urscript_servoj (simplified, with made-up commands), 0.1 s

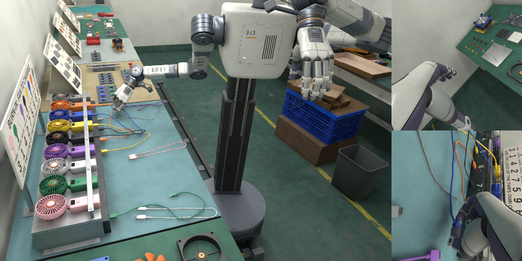R joints -43 -4 88 86 90 -58 -122, -99 -644 25, -2 -60 -80, 100 -3 0, 5, tips 18 33 106, 18 60 108, 6 45 62, -10 43 56, -22 42 51. L joints 104 12 -74 81 66 -97 64, 607 -15 498, 0 0 -100, -100 0 0, 96, tips 15 12 123, 21 -106 124, 4 -106 125, -13 -107 122, -28 -104 102. Torso joints 792. Base. Camera 1285 -321 791, -84 6 -54, 4 100 5
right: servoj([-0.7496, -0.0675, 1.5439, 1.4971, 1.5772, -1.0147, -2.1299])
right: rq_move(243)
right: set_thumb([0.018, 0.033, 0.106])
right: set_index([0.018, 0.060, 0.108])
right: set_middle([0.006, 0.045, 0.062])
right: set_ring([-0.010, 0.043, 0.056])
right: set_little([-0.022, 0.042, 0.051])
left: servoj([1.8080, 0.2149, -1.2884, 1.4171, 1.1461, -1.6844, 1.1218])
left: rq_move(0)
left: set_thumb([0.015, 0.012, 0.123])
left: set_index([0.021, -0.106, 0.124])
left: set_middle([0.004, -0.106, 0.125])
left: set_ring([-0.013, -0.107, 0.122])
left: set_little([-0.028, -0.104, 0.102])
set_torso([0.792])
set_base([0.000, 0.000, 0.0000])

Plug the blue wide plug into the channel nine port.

right: servoj([-0.7807, 0.0494, 1.5484, 1.3263, 1.6735, -1.1514, -2.3141])
right: rq_move(255)
right: set_thumb([0.018, 0.038, 0.103])
right: set_index([0.019, 0.053, 0.104])
right: set_middle([0.006, 0.045, 0.063])
right: set_ring([-0.010, 0.043, 0.055])
right: set_little([-0.021, 0.041, 0.052])
left: servoj([1.8074, 0.2160, -1.2885, 1.4174, 1.1459, -1.6838, 1.1211])
set_base([0.000, 0.000, 0.0002])
